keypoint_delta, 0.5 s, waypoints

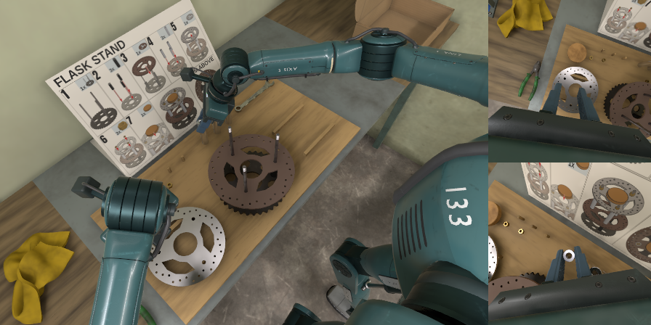R -133 631 514, -47 88 -3, -6 0 100, 19. L -194 519 191, -29 93 21, 60 0 80, 32. Base. Camera 724, -3 85 53, 100 3 0

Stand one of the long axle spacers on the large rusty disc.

R509451491499500520501500481 L500500499501499501500500502 B500500500
